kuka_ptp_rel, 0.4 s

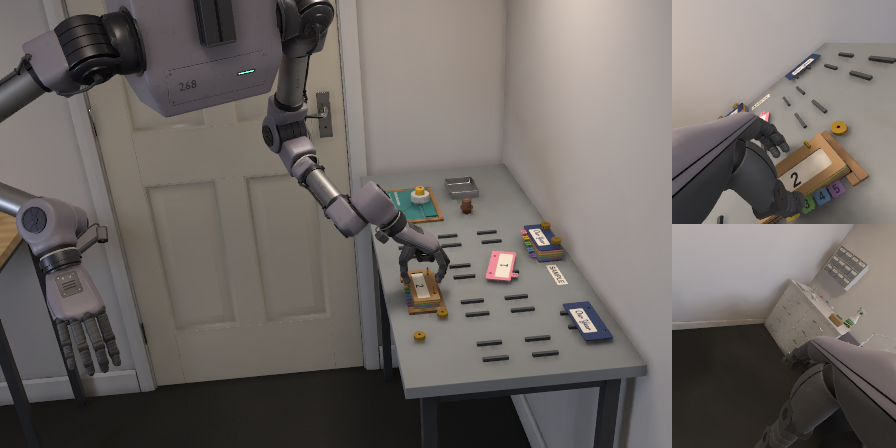R joints -49 58 135 5 -47 54, 304 -370 1028, 0 0 -100, 100 0 0, 96, tips 15 -12 123, 26 105 124, 5 106 125, -16 106 122, -40 102 103. L joints -33 1 102 -38 -56 79, 236 357 846, 0 -1 -100, -49 -87 0, 56, tips 15 -12 124, 24 -81 125, 5 -83 125, -11 -40 66, -27 -38 60. Torso joints 707. Base. Camera 1374 -513 1709, -78 45 -45, 53 84 -8

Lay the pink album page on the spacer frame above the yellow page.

R: PTP_REL {A1 -0.14, A2 0.33, A3 -0.05, A4 -0.15, A5 0.14, A6 0.42}
L: PTP_REL {A1 -2.21, A2 13.33, A3 4.42, A4 12.42, A5 -0.52, A6 -2.48}
L: GRIP(56.0)
L: SET_index({index_x -0.1, index_y -0.8, index_z 0.9})
L: SET_middle({middle_x 0.0, middle_y 1.2, middle_z 0.0})
